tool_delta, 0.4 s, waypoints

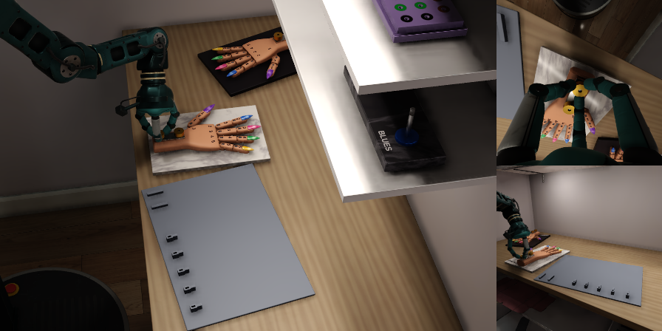R -221 1325 1395, 0 100 -1, -8 1 100, 18, tips 0 -14 151, 15 9 152, -18 10 152. Base. Camera 1389, 0 72 70, 100 0 0

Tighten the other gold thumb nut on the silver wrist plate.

R498502499499500501506t500496500i503502500m498502500 B500500500
